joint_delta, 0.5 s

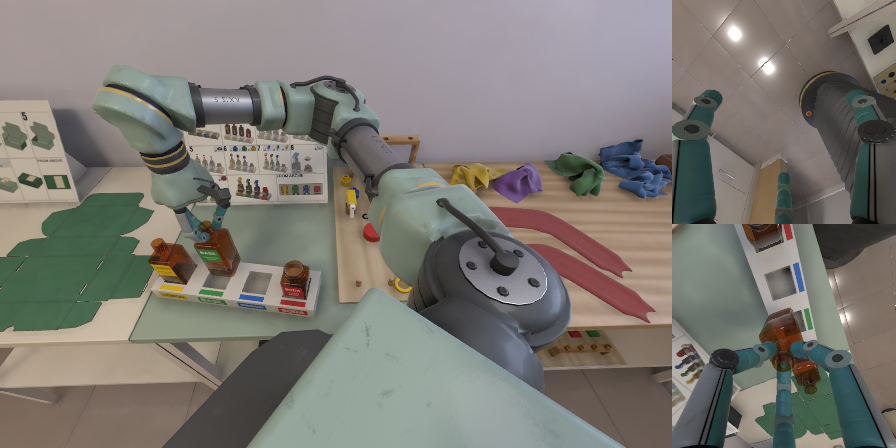R joints 89 37 -77 104 -133 128 128, 486 -177 203, 0 0 -100, 30 96 0, 18, tips 0 -18 146, 15 9 147, -14 8 146. L joints 127 86 -100 124 -128 142 -74, 304 431 276, -1 0 -100, 50 -87 0, 142, tips 0 82 147, 71 -41 147, -71 -41 147. Torso joints 356. Base. Head -52 47. Camera 74 -61 590, 41 -54 -74, -79 -61 0

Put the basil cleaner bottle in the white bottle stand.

R480455506466476494569485t500516492i480488488m518490488 L500500500501500500500500 B500500500 E501500
